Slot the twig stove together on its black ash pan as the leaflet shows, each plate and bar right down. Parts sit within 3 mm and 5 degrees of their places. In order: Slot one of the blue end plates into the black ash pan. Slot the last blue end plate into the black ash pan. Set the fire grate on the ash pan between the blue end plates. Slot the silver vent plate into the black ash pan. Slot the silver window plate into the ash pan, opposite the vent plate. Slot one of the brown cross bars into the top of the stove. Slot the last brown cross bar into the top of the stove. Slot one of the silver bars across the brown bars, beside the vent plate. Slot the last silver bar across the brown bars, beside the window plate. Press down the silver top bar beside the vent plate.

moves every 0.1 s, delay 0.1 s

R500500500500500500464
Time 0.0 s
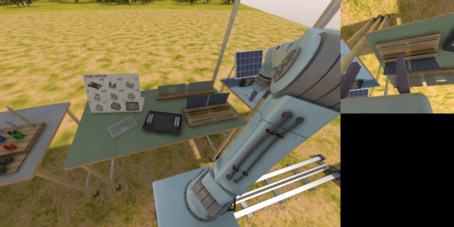C546 R597592361499600500403500475072e556523292

R498502504500502500500
R494505509500506500500
R489508516500511500500
R485511522500515500500
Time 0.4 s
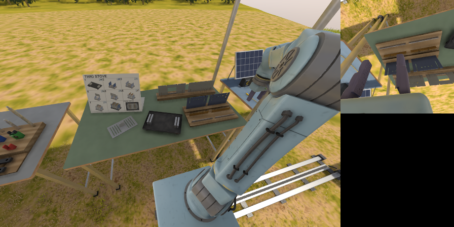C546 R595594365499600500401500484036e557524295

R482513526500517500500
R481514528500518500500
R481514528500518500500
R481514528500519500500
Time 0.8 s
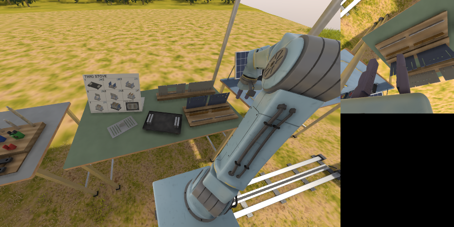C546 R587600376499600500400499510036e558527303

R482514528500519499500
R481514528501519499500
R481514528501518500500
R482513527500518500500
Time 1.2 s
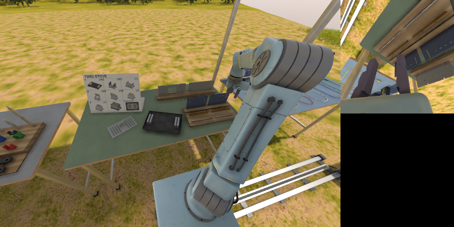C546 R578606389500600500407500537036e558531313

R482513527500518500500
R481514528500519500500
R481514527500519500500
R481514528500518500500
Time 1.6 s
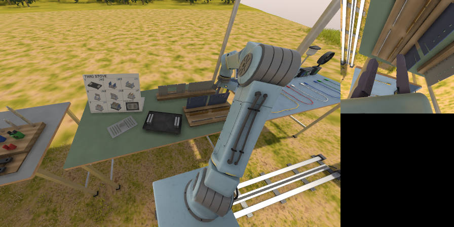C546 R570612400500600500421500562036e556536324

R482514528501518500500
R482514528501518500500
R481514527500518500500
R480514527500518500500e493518524
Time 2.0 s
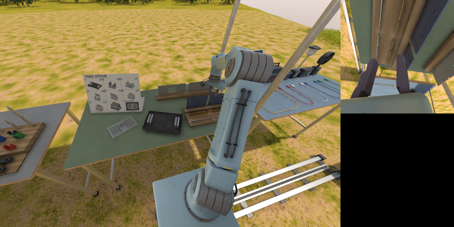C546 R563617411500600500438500578036e554541332

R481514528501518500500
R483514527501518500500
R482515526500518500500
R483516525500516500500
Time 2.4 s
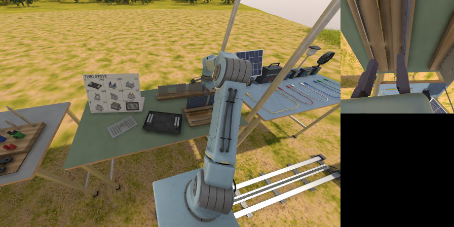C546 R555624423500600500462500593036e550549343

R487516520500513500500
R492517512500508500500
R496512505501504500500
R499505502
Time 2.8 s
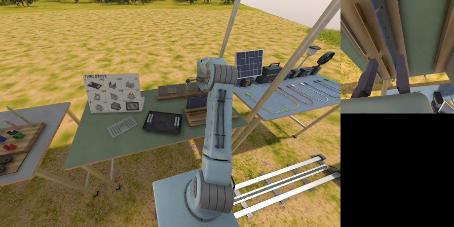C546 R550631430500600499478501598036e546558351

hold
hold
R500501499500500500487
R499507493
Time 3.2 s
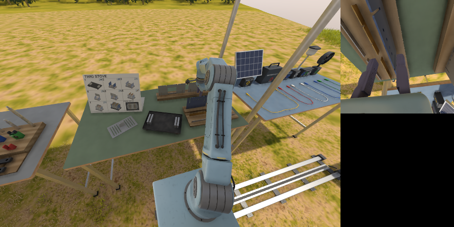C546 R550632430500600500479500598036e545558351

R498515489500499500500
R499521490
R500523494
R501519494
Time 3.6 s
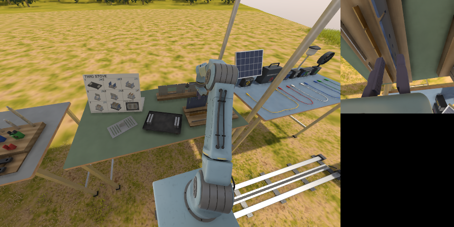C546 R549640426500600500478500598023e546557351

R501513493
R501506495
hold
hold
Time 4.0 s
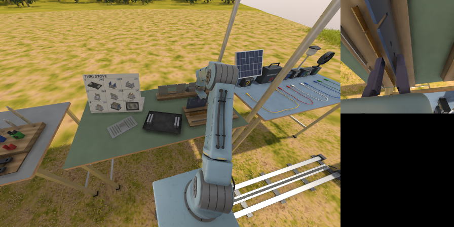C546 R549643424500600500478500598023e546557350

R500500500500500500477
hold
hold
hold
hold
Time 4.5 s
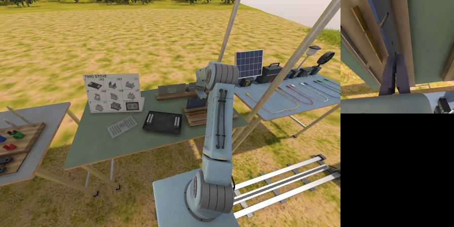C546 R549643424500600500478500598003e546557350

hold
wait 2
R500494500
R500487500
R500477500
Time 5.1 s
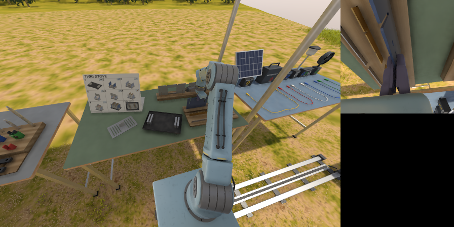C546 R549643424500600500478500598003e546557350

R497470499500499500500
R484470494500494500500
R469476489500488500500
R458484485500485500500e488484486
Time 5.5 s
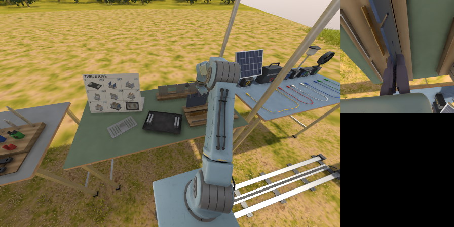C546 R545631422500600500472500596003e542550345

R456492484500484500500
R454496484500482501500
R452496483500482500500
R454497483500483500500
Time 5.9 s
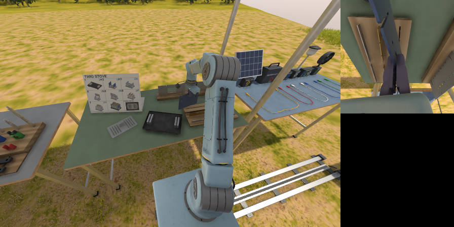C546 R528628417500600500451500587003e538546341

R454497483500483500500
R454497484500482500500
R452497484500482500500
R454497484499483500500
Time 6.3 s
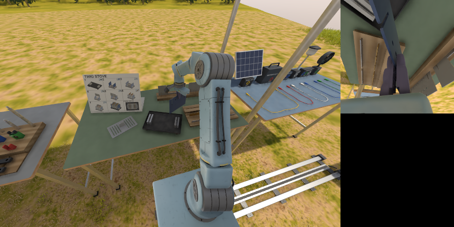C546 R505627408500600500428500569003e529543337

R454497483500483500500
R454497483500482500500
R453497483500482500500e485501499
R454497484500483500500
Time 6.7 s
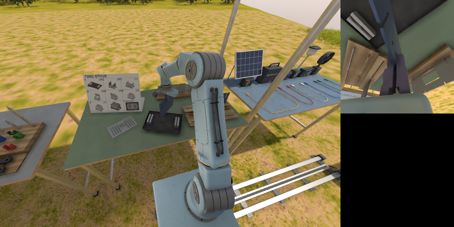C546 R488627402500600500414500550003e523542336

R456498484500483501500
R457500485500484501500
R461502487500486500500
R472505490500489500500
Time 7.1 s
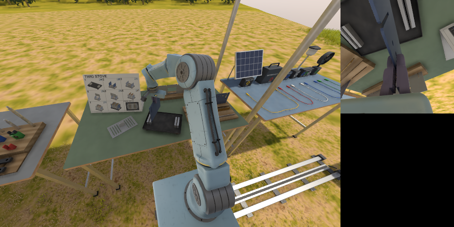C546 R468627395499600500404499527003e515544336

R483506493500493500500
R493504497
hold
hold
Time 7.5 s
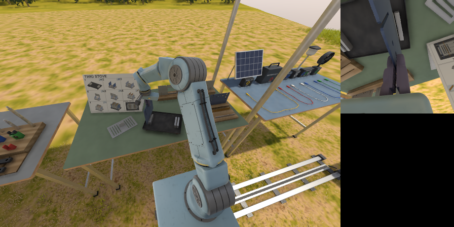C546 R459629391500600500401500516003e511546336

hold
R499501496502500500500
R499504493505500499500
R499508492505500499500
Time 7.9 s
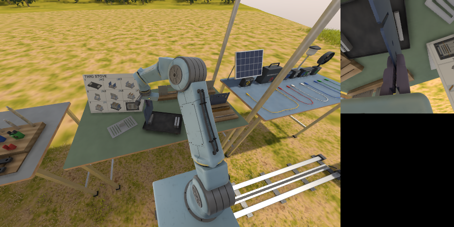C546 R459630391500600501401500516003e511545336

R500510495504500499500
R500510498
R500509498501500500500
R500509497
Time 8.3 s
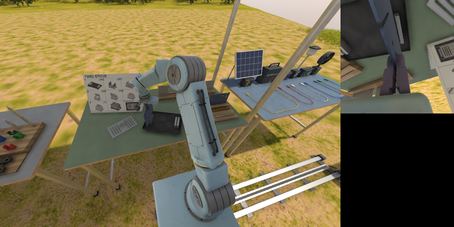C546 R459634389501600508401500516003e509544334

R499507495
R499504496
R500503498497500500500
R500504501495500500500
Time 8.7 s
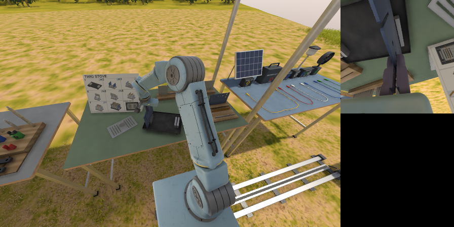C546 R459637388501600509401500516003e509544334

R501505503494500501500
R501506504495500501500
R501506505496500501500
R500505503
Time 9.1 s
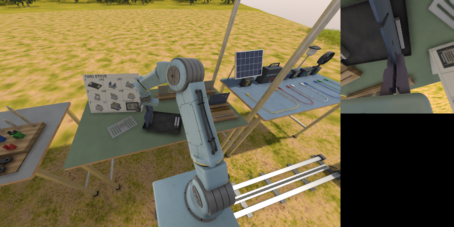C546 R459638389500600502401499516003e509547337

R500503501
R500501501
R500499501
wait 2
R500500501500500500510
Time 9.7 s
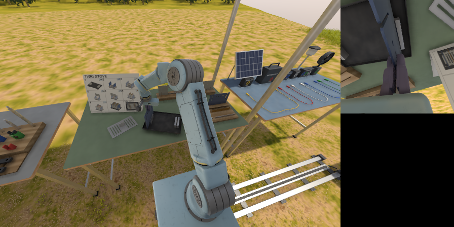C546 R459639390500600500401500516003e509548339

hold
hold
hold
R499500500
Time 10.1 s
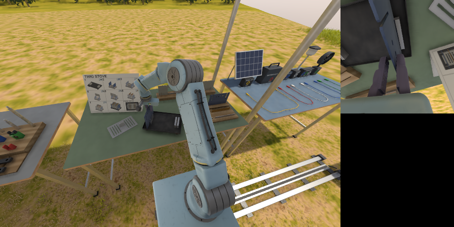C546 R459639390500600500401500516016e509549339

R497500500
R496500500
hold
hold
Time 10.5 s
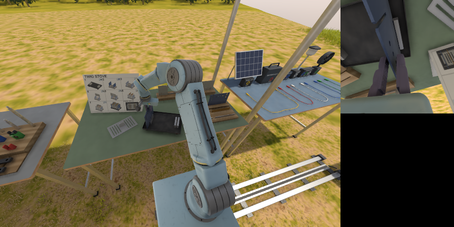C546 R458639390500600500401500516016e509549339

hold
R500488500
R502476501500501500520
R513468504501503500500
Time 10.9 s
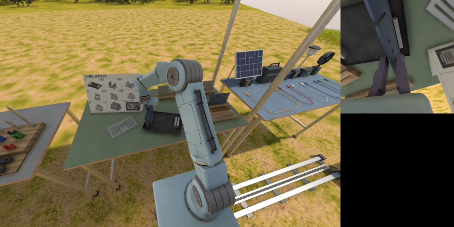C546 R458634390500600500401500516016e510547337

R526471509500506500500e519488492
R540479514500510500500e524490495
R546490516500512500500e523492497
R549497516500512500500e522494499
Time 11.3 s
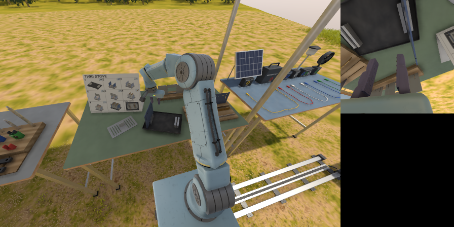C546 R471625395500600500404500527036e516543335

R550500516500512500500e522497501
R551502517500513500500
R550502517500513500500
R549502516500512500500
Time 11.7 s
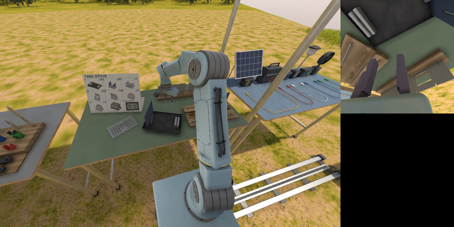C546 R495625403500600500412499547036e528541335

R550502517500512500500
R549501517500512499500
R550501517499513499500
R550501516500513500500
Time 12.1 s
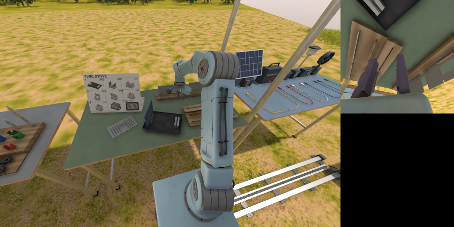C546 R514626410500600500420500560036e534542337

R550502517500512500500
R551502517500512500500e522510510
R549502517500512500500e522511510
R550502517500513500500e521513511
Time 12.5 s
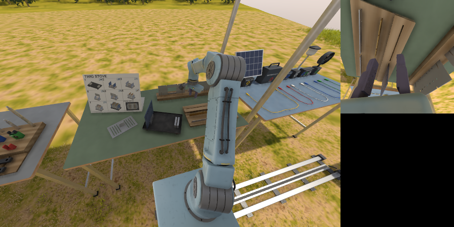C546 R539627418500600500435500576036e544547342

R550502517500513500500e520515512
R549502516500512500500e519517512
R549501516500512499500e519519513
R550501517500513499500
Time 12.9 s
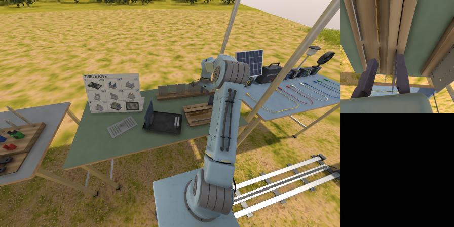C546 R558627425500600500448500585036e551552346

R550502517501513500500
R549502517501512500500
R547503517500512500500
R543504515500511500500
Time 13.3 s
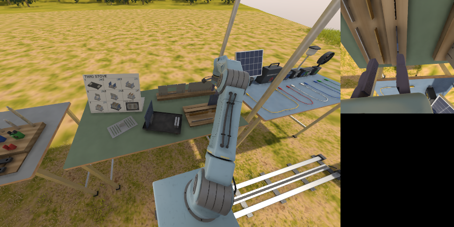C546 R579628432500600500465500594036e560563352

R537505513500509500500
R528507510500507499500
R519513507500505500500
R509510503
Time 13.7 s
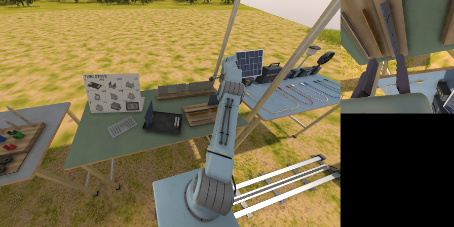C546 R595632437500600499478500598036e568583360

R503504501
R500500501
hold
hold
R500498500
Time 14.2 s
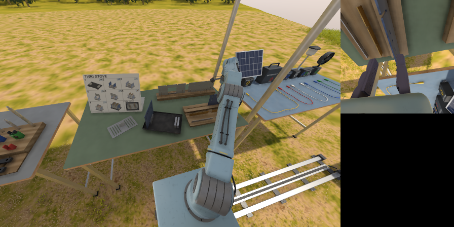C546 R596633438499600500479500598036e568584361

R500491500e500489499
R500482500e500479499
R500475500e500475499
R500474500e500477500
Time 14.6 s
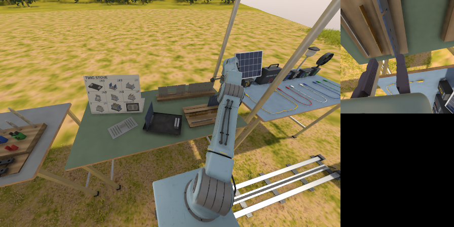C546 R596632437500600500479500598036e568584361

R500476501e500478500
R500480500e500477500
R500488500e500482499
R500495500e499492499
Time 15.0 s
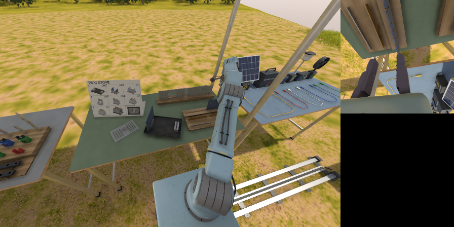C546 R596633437500600500479500598036e568583361

Re500500499
hold
hold
hold
